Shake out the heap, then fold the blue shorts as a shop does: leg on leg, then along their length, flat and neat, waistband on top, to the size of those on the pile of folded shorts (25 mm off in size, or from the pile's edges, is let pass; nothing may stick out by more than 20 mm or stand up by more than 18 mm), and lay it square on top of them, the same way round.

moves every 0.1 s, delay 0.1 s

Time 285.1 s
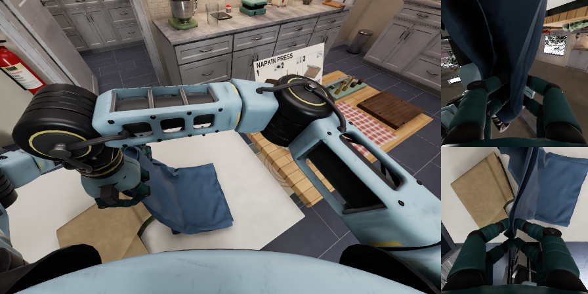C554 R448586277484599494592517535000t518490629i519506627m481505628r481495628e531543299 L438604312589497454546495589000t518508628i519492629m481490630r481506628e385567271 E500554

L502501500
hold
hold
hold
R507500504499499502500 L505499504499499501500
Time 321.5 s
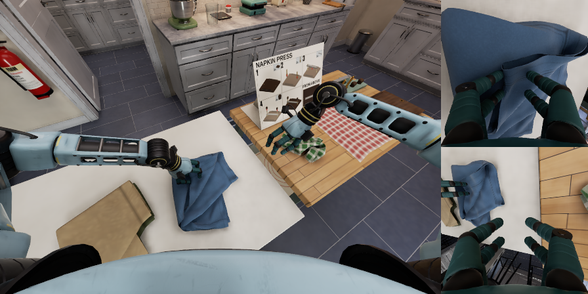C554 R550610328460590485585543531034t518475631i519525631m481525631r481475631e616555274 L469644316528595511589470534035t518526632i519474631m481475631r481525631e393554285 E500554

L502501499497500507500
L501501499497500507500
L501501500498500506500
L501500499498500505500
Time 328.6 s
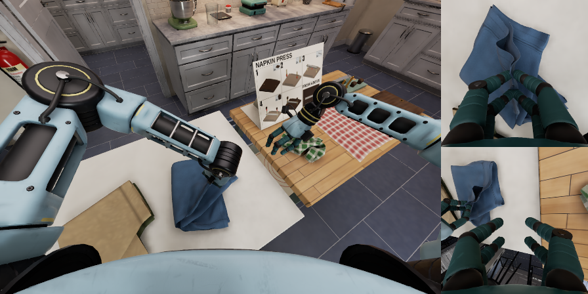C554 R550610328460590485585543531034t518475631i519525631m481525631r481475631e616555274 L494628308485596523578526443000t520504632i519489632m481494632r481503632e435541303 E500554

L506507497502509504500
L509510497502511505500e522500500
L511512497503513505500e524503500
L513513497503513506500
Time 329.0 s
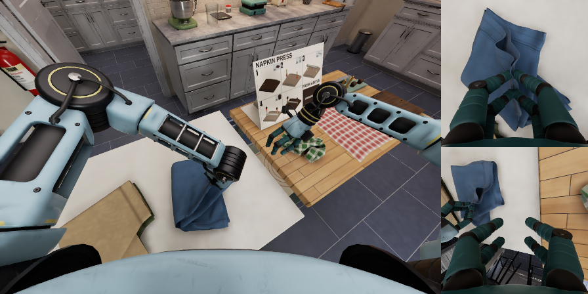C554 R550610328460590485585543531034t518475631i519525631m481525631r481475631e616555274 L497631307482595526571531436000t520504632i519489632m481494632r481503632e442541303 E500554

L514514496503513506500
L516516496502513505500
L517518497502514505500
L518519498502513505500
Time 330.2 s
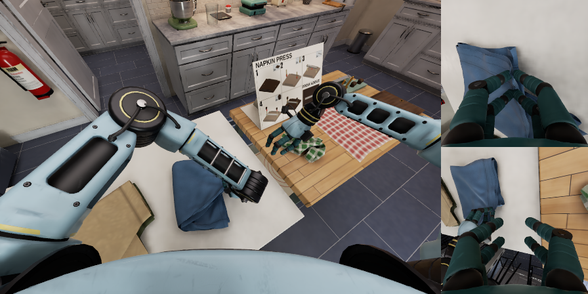C554 R550610328460590485585543531034t518475631i519525631m481525631r481475631e616555274 L508643306479590538544543421000t520504632i519489632m481494632r481503632e458551302 E500554

L502504496505501502500e506512498
L503505496507501503500e511514496
L503506496508502504500e512516495
L503506495508502504500e514514494
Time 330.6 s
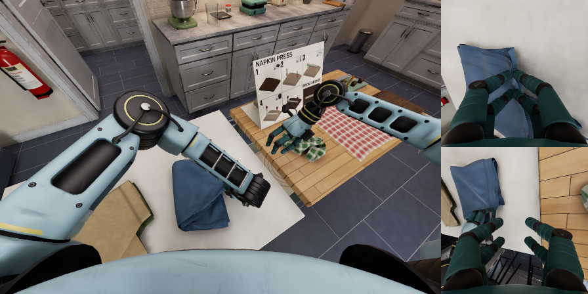C554 R550609328460590485585543531034t518475631i519525631m481525631r481475631e616555274 L509644306477587543541549423000t520504632i519489632m481494632r481503632e461554301 E500554

L503505496507502503500e510514495
L502503496506502502500e507513496
L501501498
hold
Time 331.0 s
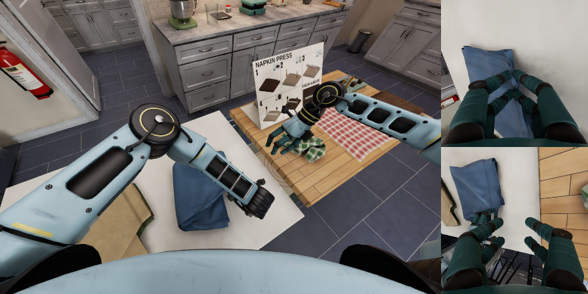C554 R550610328460590485585543531034t518475631i519525631m481525631r481475631e616555274 L510646305475583550538556426000t520504632i519489632m481494632r481503632e464559299 E500554

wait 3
Lt499475483i500537475m500533475r500466473
Lt499489492i500523488m500518488r500482487
Lt499505498i500503497m500499497r500504497
Lt499510499i500496499m500492499r500512499
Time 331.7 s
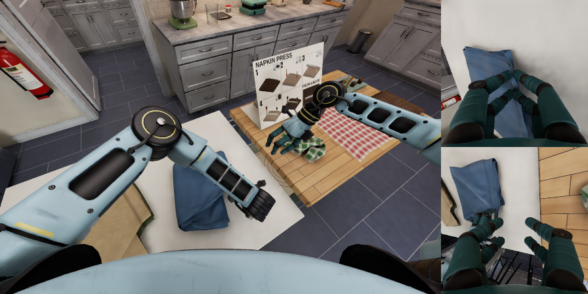C554 R550610328460590485585543531034t518475631i519525631m481525631r481475631e616555274 L510646305475582551537557427000t520505632i519490632m481493631r481504631e464559299 E500554

Lt499510500i500494500
Lt499508500i500494500m500494501
L499500499t500503500i500497500m500497501
Lt500499500
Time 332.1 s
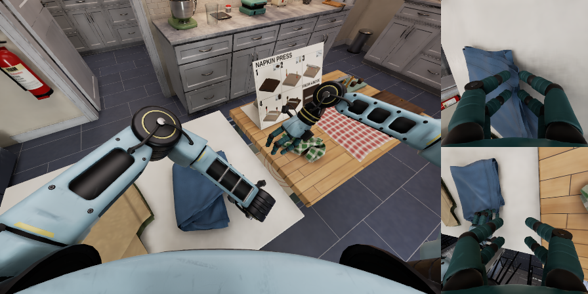C554 R550610328460590485585543531034t518475631i519525631m481525631r481475631e616555274 L510646305475582551537557427015t518516631i519485631m481486631r481514631e464559299 E500554

Lt500504500i500495500m500493500r500506500
hold
Lm500495500
hold
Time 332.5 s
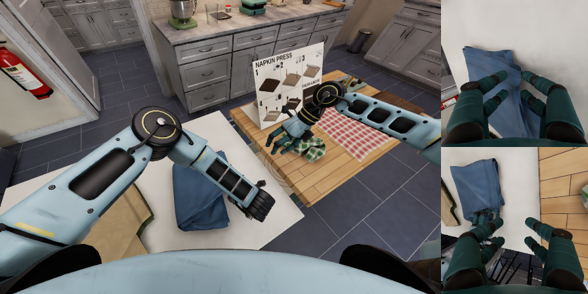C554 R550610328460590485585543531034t518475631i519525631m481525631r481475631e616555274 L510646305475582551537557427024t518520631i519480631m481480631r481520631e464559299 E500554

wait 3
L503498492500500501500t500501500i500499500m500499500r500501500e501510498
L507497485500499501500t500502500i500498500m500497500r500503500e503516496
L508494481498498500500i500498500e501519496
L507490482496497498500t500502500i500498500e496517498
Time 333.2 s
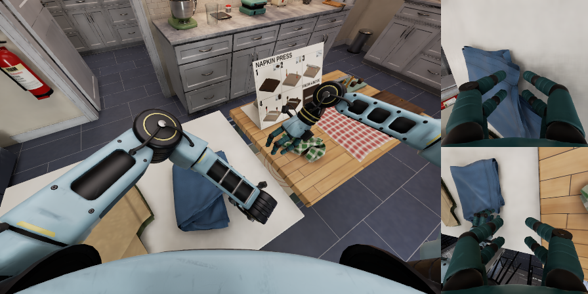C554 R550610328460590485585543531034t518475631i519525631m481525631r481475631e616555274 L512646302474582551537557427027t518522631i519478631m481478631r481522631e465563298 E500554

L503484485493496496500e486509503
L498479489490494494500t500502500i500498500m500499500r500501500
L494476492489493493500m500499500r500501500
L492474494489493492500m500499500r500501500
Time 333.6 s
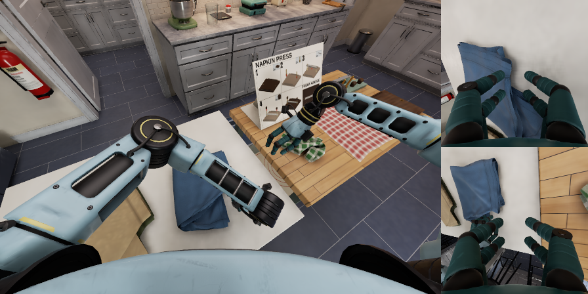C554 R550610328460590485585543531034t518475631i519525631m481525631r481475631e615555274 L513640297476588541544548424031t518524631i519476631m481477631r481523631e458565300 E500554

L490473495489494493500m500499500r500501500
L487472497490495494500i500499500m500499500r500501500
L484471498491495495500
L481471499492495495500t500501500m500499500r500501500
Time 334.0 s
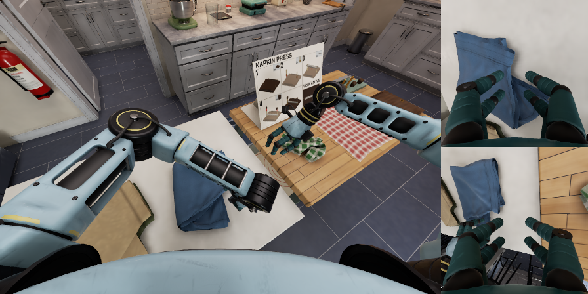C554 R550610328460590485585543531034t518475631i519525631m481525631r481475631e616555274 L510631295482594528553534422033t518525631i519475631m481476631r481524631e448561303 E500554

L478470501492495495500
L476470503492495495500
L477473503492495496500
L480478503494496497500
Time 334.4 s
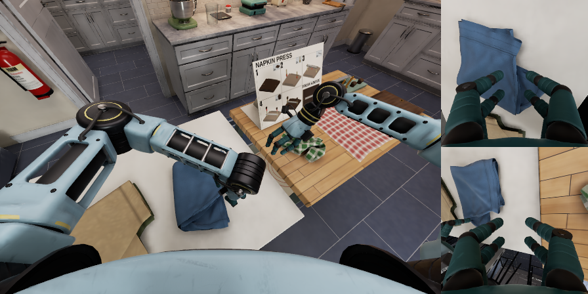C554 R550610328460590485585543531034t518475631i519525631m481525631r481475631e616555274 L503621295487597518559522423034t518525631i519475631m481475631r481525631e435558304 E500554

L487486501
hold
hold
hold
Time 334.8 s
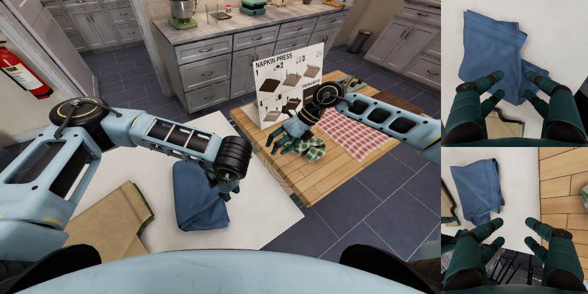C554 R550610328460590485585543531034t518475631i519525631m481525631r481475631e616555274 L499616296489598514562518424034t518526631i519475631m481475631r481525631e431556303 E500554

hold
hold
hold
L499500500
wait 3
L491499498499497497500i500499500
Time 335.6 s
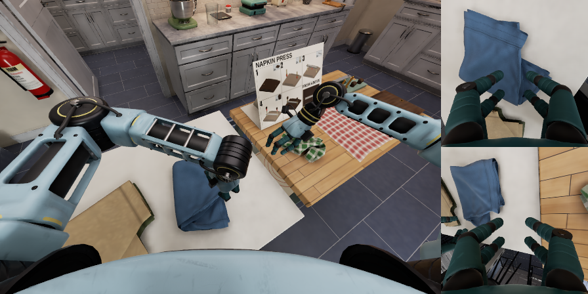C554 R550610328460590485585543531034t518475631i519525631m481525631r481475631e616555274 L499616296488598514562518424034t518526631i519475631m481475631r481525631e431556303 E500554

L483497497498493495500t500501500m500499500r500501500
L473496497497489491500
L466495497496485489500i500499500m500498500r500502500
L462496497495483488500i500499500r500501500
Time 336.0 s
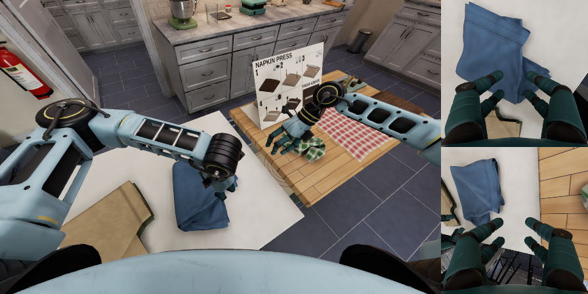C554 R550610328460590485585543531034t518475631i519525631m481525631r481475631e616555274 L493615295494599511569512429035t518526631i519474631m481474631r481526631e418557300 E500554

L461496496495483488500t500501500i500498500r500501500
L461497496495483488500r500501500
L461498496495483488500t500501500m500499500
L461499497495482487500t500501500r500501500
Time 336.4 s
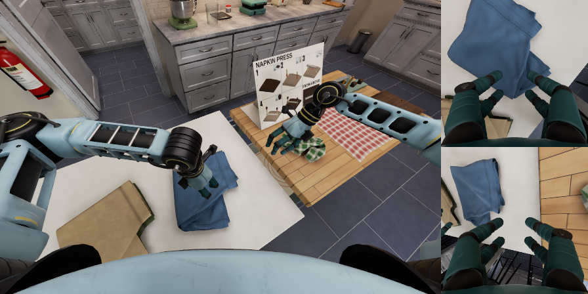C554 R550610328460590485585543531034t518475631i519525631m481525631r481475631e616555274 L480614294508600506583496445038t518527631i519473631m481473631r481527631e397558288 E500554

L462499498495482487500t500501500i500499500m500499500r500502500
L466500499496485489500t500501500m500499500r500501500
L478500500497490494500r500501500
hold
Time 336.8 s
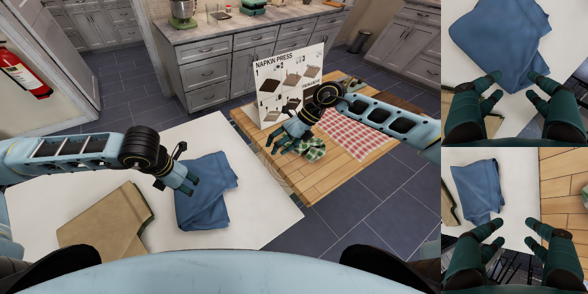C554 R550610328460590485585543531034t518475631i519525631m481525631r481475631e616555274 L468614294522597503591480463040t518528631i519472631m481472631r481528631e382558270 E500554

hold
L500500500500500500500
L500500499
hold
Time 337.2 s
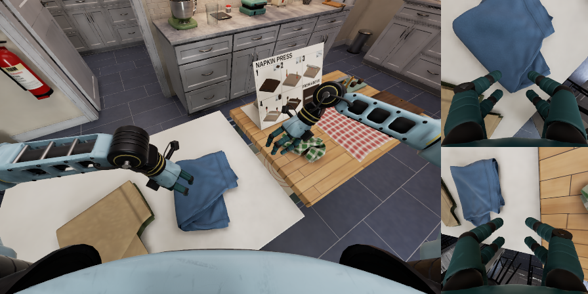C554 R550610328460590485585543531034t518475631i519525631m481525631r481475631e616555274 L467614294523597503591479465040t518528631i519472631m481472631r481528631e381558269 E500554

hold
B496504496
B488512490
B480520484
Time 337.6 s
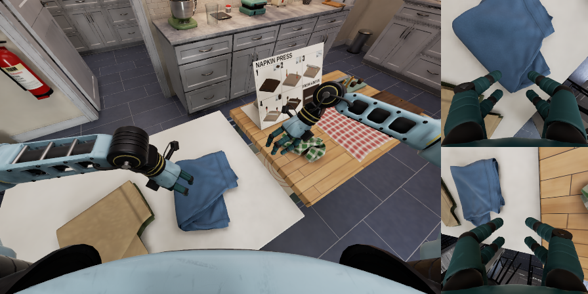C554 R550610328460590485585543531034t518475631i519525631m481525631r481475631e615555271 L466614294523597503591479465040t518528631i519472631m481472631r481528631e379557268 E500554

B472528479
B466535473
B461540468
B457544465
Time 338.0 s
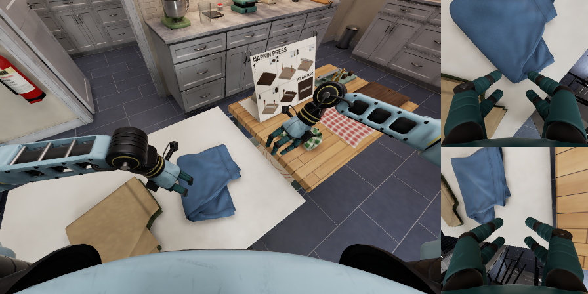C554 R550610328460590485585543531034t518475631i519525631m481525631r481475631e614555270 L466614294523597503591479465040t518528631i519472631m481472631r481528631e379557268 E500554

B455546464
B455547463
B456546464
B458543466
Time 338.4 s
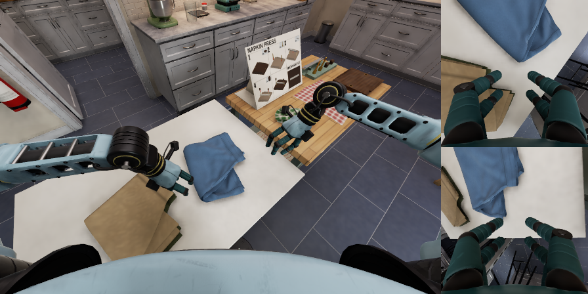C554 R550610328460590485585543531034t518475631i519525631m481525631r481475631e614555270 L467614294523597503591479465040t518528631i519472631m481472631r481528631e379558269 E500554

B462539470
B467533474
B474526479
B481519485
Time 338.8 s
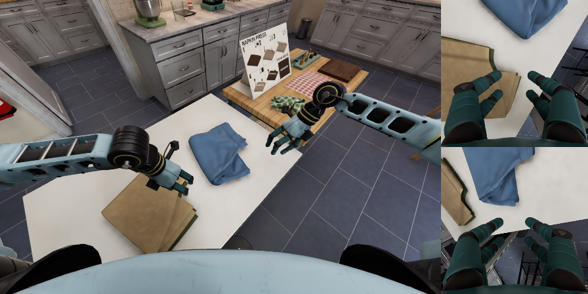C554 R550610329460591485585542531034t518475631i519525631m481525631r481475631e616555273 L467614295524597503591479465040t518528631i519472631m481472631r481528631e381558270 E500554

B490511491
hold
hold
hold
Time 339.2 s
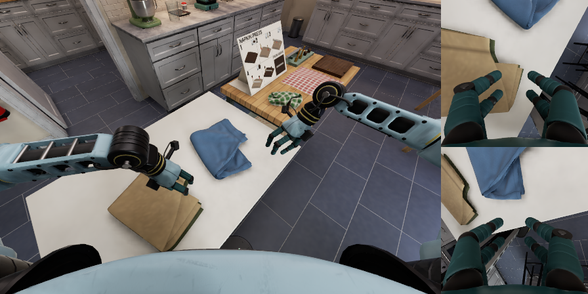C554 R550610329460591485585542531034t518475631i519525631m481525631r481475631e617555275 L467614295524597503591479465040t518528631i519472631m481472631r481528631e382558270 E500554

hold
hold
hold
hold
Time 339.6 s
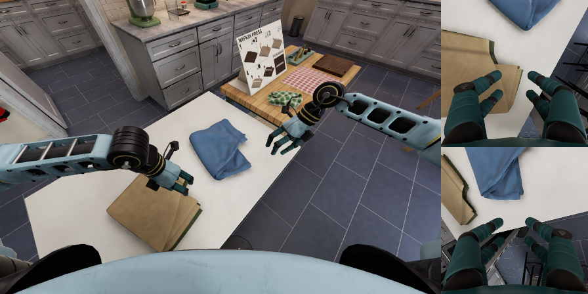C554 R550610328460590485585543531034t518475631i519525631m481525631r481475631e616555274 L467614294523597503591479465040t518528631i519472631m481472631r481528631e381558269 E500554

hold
hold
hold
hold
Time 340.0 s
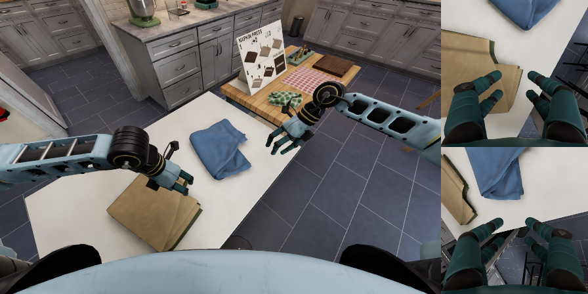C554 R550610328460590485585543531034t518475631i519525631m481525631r481475631e616555274 L467614294523597503591479465040t518528631i519472631m481472631r481528631e381558269 E500554

R491500498501499498500t500499500i500501500m500501500r500499500 L499500509500497500500t500503500i500497500m500497500r500503500
R482501498502498496500t500498500i500502500m500502500r500498500 L498500520499493500500
R470502498504496493500 L497501534498488500500
R462504497505495491500t500498500i500502500m500502500r500498500 L496502544498485500500t500502500i500498500m500498500r500502500
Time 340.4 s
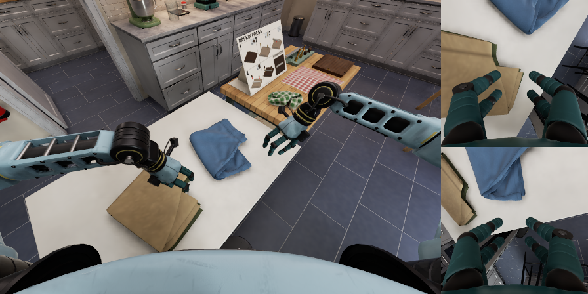C554 R545611328464592486586538533037t518473632i519526631m481527631r481473631e614555277 L466614300523597503594479472045t518531631i519470631m481470631r481531631e382558271 E500554

R456506497506495489500 L495504549498483501500t500501500
R455508496506495489500t500498500i500502500m500502500r500498500 L496505550499483501500
R455509496507494489500 L497506549499482501500i500499500m500499500
R455510497507494490500t500498500i500503500m500502500r500498500 L497506549499482501500
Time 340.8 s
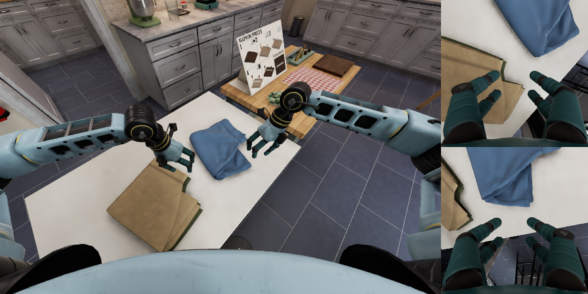C554 R530613327478597491588524541040t518471631i519528631m481528631r481472631e604555287 L465616317521598505597479492047t518532631i519469631m481469631r481532631e387559277 E500554

R455511497506494490500r500498500 L498507549499482500500
R455512497506495490500t500498500i500503500m500502500r500498500e455498530 L498508549499482500500t500501500i500499500m500499500r500501500e519502520
R455514497506495489500m500502500r500498500 L498511548499482501500e520501520
R455516498507494489500t500498500m500502500r500498500 L498513547499482501500i500499500m500499500
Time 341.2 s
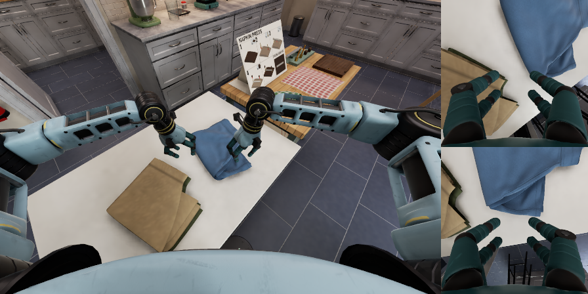C554 R514618326491600496587510549045t518469631i519531631m481530631r481470631e589555298 L464619335520598506597480514048t518532631i519468631m481468631r481532631e393560284 E500554

R455519498507494489500m500502500r500498500 L499516546499482501500r500501500
R455521498507494490500t500498500i500502500m500502500r500498500 L499519546499482501500t500501500i500499500m500499500
R455524499507494490500m500502500r500498500 L500522545499482501500
R456525499506494490500t500498500i500502500m500502500r500498500 L500524544500482501500
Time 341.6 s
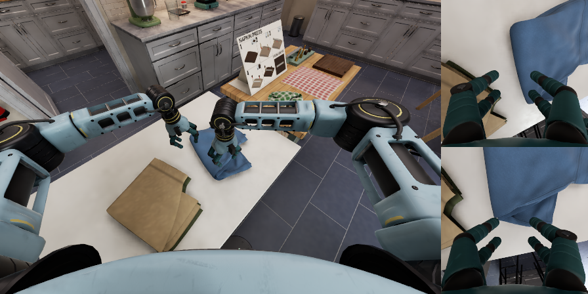C554 R499625326505600504583494555048t518468631i519532631m481532631r481468631e569556304 L463626351517598507592482535049t518533631i519467631m481467631r481533631e403563291 E500554

R462523499506495491500 L501522538500484501500
R470519499505496493500 L501518529500488501500
R483512499 L501511517501493501500
L501505507
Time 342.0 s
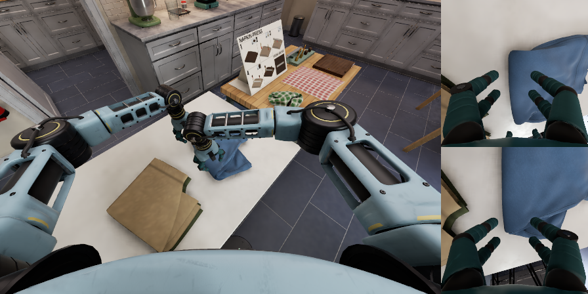C554 R488633326514599509579483559051t518466631i519533631m481533631r481467631e552559304 L463633362516599507585483549049t518533631i519467631m481467631r481533631e412566295 E500554

R499501499
hold
hold
hold
hold
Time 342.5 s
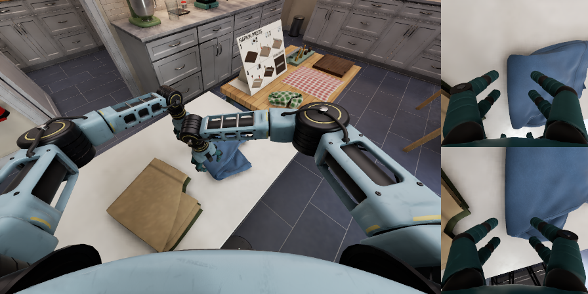C554 R487633326514599510579483559051t518466631i519533631m481533631r481467631e552560304 L463633363515598509585483549049t518533631i519467631m481467631r481533631e412566296 E500554

R502499499 L502499499
R503500499 L503498499
hold
hold
hold
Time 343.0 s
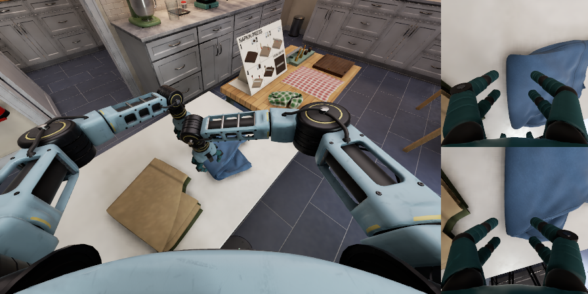C554 R487633326514599510579483559051t518466631i519533631m481533631r481467631e552560304 L464633363515598509585483549049t518533631i519467631m481467631r481533631e412566296 E500554

hold
R500503499 L501503499
R500508500 L501508499
R500513500 L502514499
R500517500 L502518499500499500500
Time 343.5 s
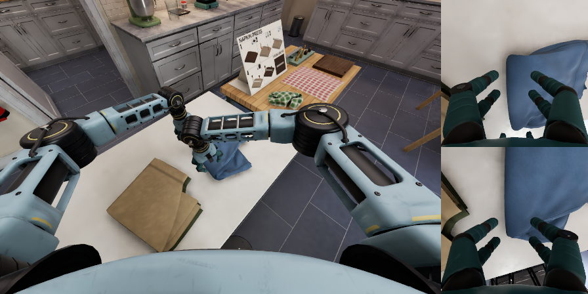C554 R487636327514599510579483559051t518466631i519533631m481533631r481467631e551561304 L464635363515598509585483549049t518533631i519467631m481467631r481533631e413567296 E500554

R499520500 L502520499
R499521501 L502521499
R499521501 L502521499
R499520501501500500500 L502521499
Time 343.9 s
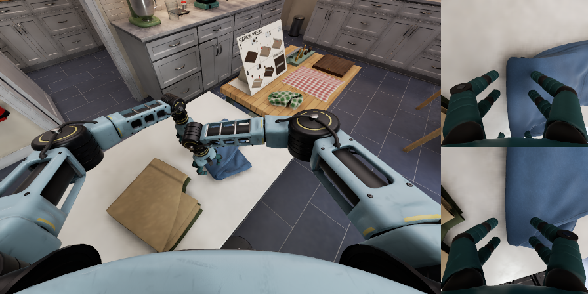C554 R487643327514599510579483559051t518466631i519533631m481533631r481467631e549565303 L464643364515598509585483550049t518533631i519467631m481467631r481533631e416570296 E500554

R500517500 L502518498
R500513500 L502513499
R500507500 L501508498
R500503499 L501503499
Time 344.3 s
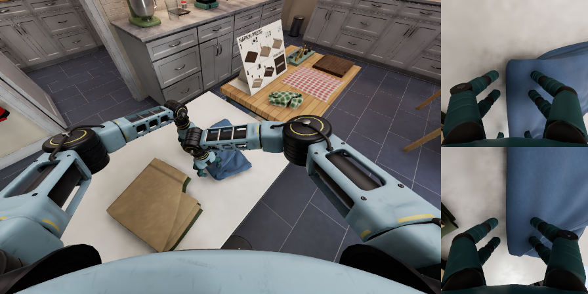C554 R486648328514598510579482558051t518466631i519533631m481533631r481467631e548567302 L465648363515598509585483550049t518533631i519467631m481467631r481533631e418572296 E500554

hold
R501500499
Lr500501500
hold
L501500499
R501500499 Lt501500500
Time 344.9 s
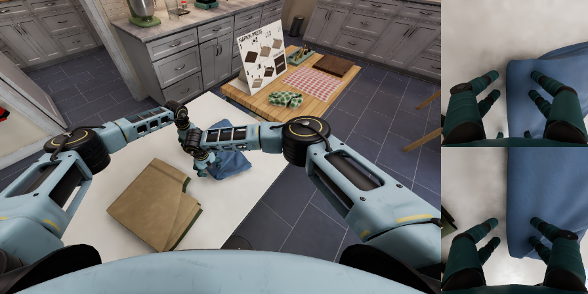C554 R486649328514598511579482558051t518466631i519533631m481533631r481467631e548568302 L465649364515598509585483550049t519533631i519467631m481467631r481533631e418573296 E500554

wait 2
R501500499 L501500499
hold
R501500499
Lt499501500
Lr500501501
hold
Lt500500501
R501500499
R501501499 L501501499
R501502499 L501502499
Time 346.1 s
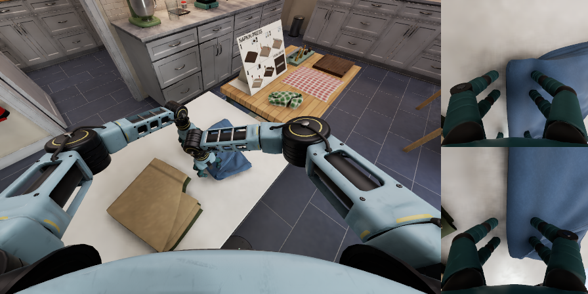C554 R486649328514598511579482558051t518466631i519533631m481533631r481467631e548568302 L465649364515598509585482550050t519534632i519467631m481467631r481534632e418573296 E500554

R501502499
Lr500500499
L500501498t500500499
Lr500500499
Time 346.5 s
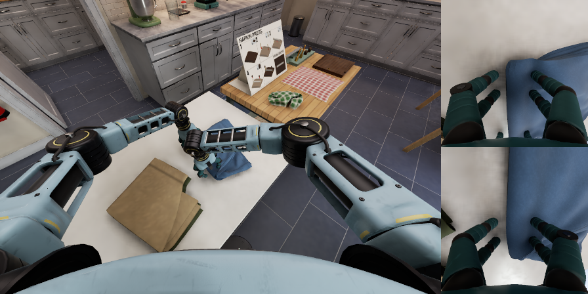C554 R487650328514598511579482558051t518466631i519533631m481533631r481467631e547568302 L465650364515598509585482550050t519533632i519467631m481467631r481534631e418573296 E500554

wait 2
Lr500499500
R501500499
L501500499r500499501
R501501500
hold
L501500499
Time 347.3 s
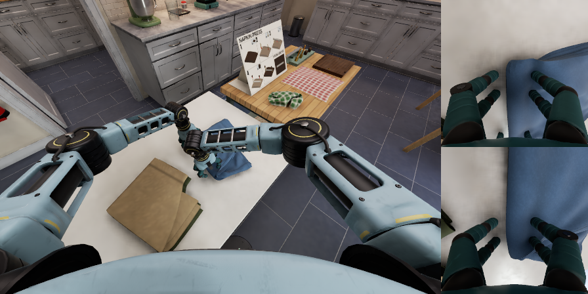C554 R487650328514598511579482558051t518466631i519533631m481533631r481467631e547568302 L465650364515598509585482550050t519533631i519467631m481467631r481533631e418573296 E500554

hold
L501501499
R501500499 Lt500500501
Rt500500499
R501501499
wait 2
Ri500499499m500499500r500501500 L501500499t500499499i500501500m500501500r500499499
R502500500t500504500i500492499m500493499r500507499 L502500500t500494499i500508499m500508499r500491499
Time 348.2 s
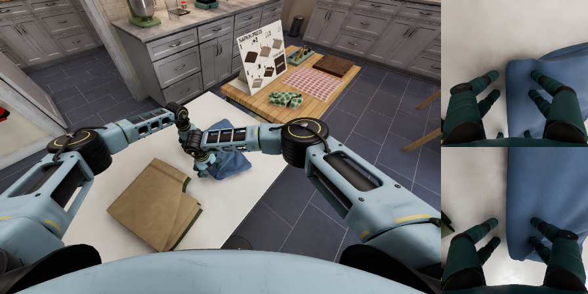C554 R487650328514598511579482558050t518466630i519533631m481533631r481467631e547568302 L465650364515598509585482550049t519533631i519467631m481467631r481533631e418573296 E500554

R503500501500500499500t500513498i500480495m500480495r500520496 L503500500500501500500t500487497i500520496m500520496r500480495
R504500501t500517496i500475493m500475493r500525493 L503500501500501499500t500479494i500531490m500531490r500469490
R503500501501500498500t500522493i500469488m500469488r500530488 L503500500501500498500t500477492i500532486m500533486r500467486
R503500501t500514497i500481494m500481494r500518494 L503500500501500498500t500485496i500518493m500518493r500480493
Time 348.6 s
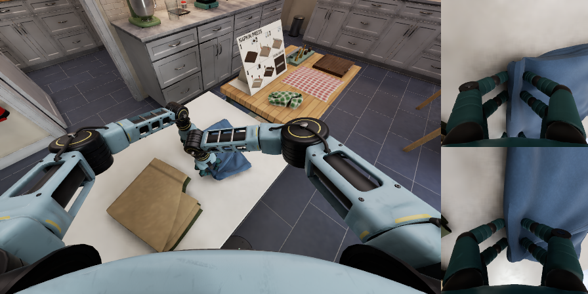C554 R487650328515598511579481558009t518484627i519509625m481511626r481490625e547568301 L466650364516598509585481550007t519515627i519491625m481490625r481512626e419574296 E500554

R503500501502500498500t500503501i500497501m500496501r500504501 L502500500502500498500t500494500i500505500m500507499r500490498
R503500501502500497500t500498503i500505505m500501503r500500503 L502500501502500498500t500496500i500502501m500503500r500493499
R504501501502500497500t500497502i500507504m500503502r500497502 L503501501502500497500t500499501i500500501m500501501r500497500
R504501502502501497500t500497502i500509504m500506503r500495503 L503501501502500497500t500502502i500495503m500496503r500503502
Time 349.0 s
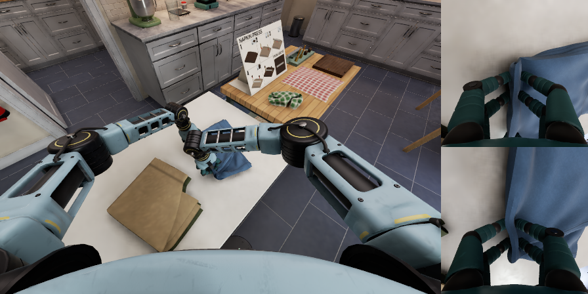C554 R488650329518597513578478558009t518484629i519509628m481511628r481488629e546568302 L467650365519597511584478549009t519515629i519489627m481489627r481512628e418574296 E500554

R504500502503501497500t500496502i500510503m500508503r500493502 L503501501502500496500t500504503i500491504m500492504r500507503
R504500501503500496500i500505503m500505503r500496502 L504501501502500496500t500504502i500494503m500494503r500505503
R503500501504500496500t500502500i500497500m500497500r500504499 L504500501503500495500t500498500i500504500m500503500r500497500
R503500501504500495500t500508497i500488496m500489496r500512496 L504500500503500495500t500492497i500513496m500513496r500488496
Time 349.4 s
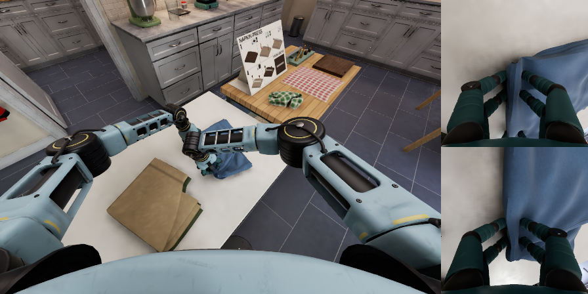C554 R489650330523596516578472557018t518481631i519515630m481516631r481483631e545568301 L468650365524596513583473549018t519518631i519483631m481483631r481516630e417575295 E500554

R503500501504500494500t500515494i500479490m500479490r500522490 L503500500504500494500t500486494i500522490m500522490r500479490
R503500501505500494500t500520491i500472484m500471484r500530484 L503501500504500493500t500482491i500527485m500528485r500473485
R503501500505500492500t500519491i500474484m500471483r500529483 L503500501505500492500t500482491i500527484m500527484r500472484
R504502500506500492500t500519491i500474484m500471482r500529482 L503500501506500491500t500480490i500529482m500529482r500470481
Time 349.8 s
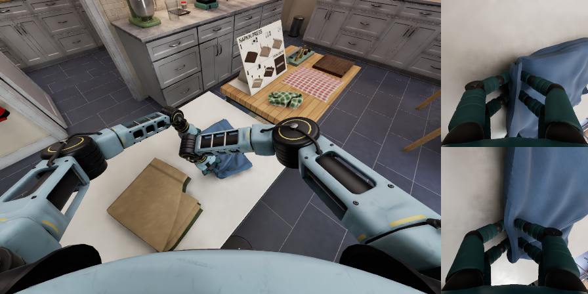C554 R490650331530593521575463555002t518488628i519506627m481510629r481490628e541568301 L469650366531593518580464547006t519513629i519490628m481490629r481511629e414576293 E500554

R503502500506500492500t500519490i500473483m500470480r500530481 L503501501505500491500t500479490i500530481m500530481r500469480
R503502500505500493500t500520490i500473482m500469480 L502501500505500492500
R502502500503500495500 Lt500479489m500530480
Lr500468480
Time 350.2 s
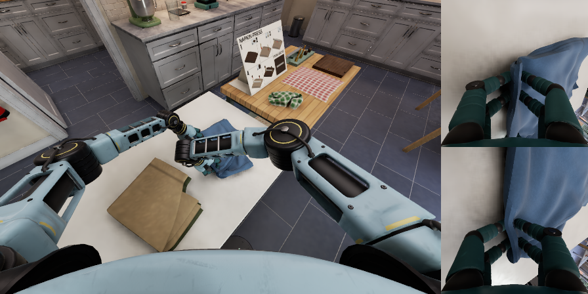C554 R491650331537589527572454552002t518488628i519506627m481510629r481491628e537568299 L469650366540589523577454545006t519513629i519491628m481490628r481511629e411578291 E500554

L502500500
Lr500468479
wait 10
R503498500 L502496500501500499500
R504493500 L502491501501500498500
